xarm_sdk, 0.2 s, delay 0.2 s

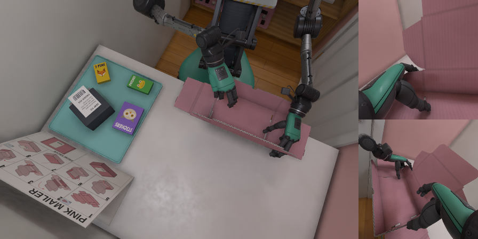R 489 27 927, 5 16 -99, 79 60 14, 80, tips 15 -1 125, 24 94 125, 6 94 125, -9 41 66, -21 39 60. L 600 243 836, 47 -43 -77, -88 -29 -37, 91, tips 16 5 125, 24 -101 125, 6 -101 125, -10 -40 66, -22 -39 59. Base. Camera 852 -42 1696, -27 -8 -96, -27 96 -1
right.set_servo_cartesian([488.6, 27.1, 926.7, 171.8, -5.5, 128.2])
right.set_gripper_position(711)
right.move_thumb(15.2, -1.1, 124.9)
right.move_index(24.0, 94.0, 125.3)
right.move_middle(6.1, 94.3, 125.5)
right.move_ring(-9.5, 40.8, 65.5)
right.move_little(-20.9, 39.4, 59.8)
left.set_servo_cartesian([599.9, 243.4, 836.0, -154.3, -31.1, -85.8])
left.set_gripper_position(802)
left.move_thumb(16.4, 4.8, 124.8)
left.move_index(23.8, -100.9, 125.1)
left.move_middle(5.9, -100.7, 124.9)
left.move_ring(-9.8, -40.4, 66.2)
left.move_little(-21.7, -39.2, 59.3)
base.move(0.0, 0.0, 0.0)

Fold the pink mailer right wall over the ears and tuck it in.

right.set_servo_cartesian([474.9, 15.9, 915.6, 169.8, -11.7, 122.0])
right.set_gripper_position(706)
right.move_thumb(15.1, -1.1, 124.9)
right.move_index(23.6, 93.8, 125.4)
right.move_middle(5.9, 94.9, 125.5)
right.move_little(-20.7, 39.4, 59.9)
left.set_servo_cartesian([603.4, 243.1, 813.3, -152.4, -29.6, -86.8])
left.set_gripper_position(673)
left.move_thumb(-8.6, -1.3, 120.7)
left.move_index(23.7, -100.1, 125.3)
left.move_ring(-9.8, -40.3, 65.4)
left.move_little(-21.4, -39.2, 59.1)
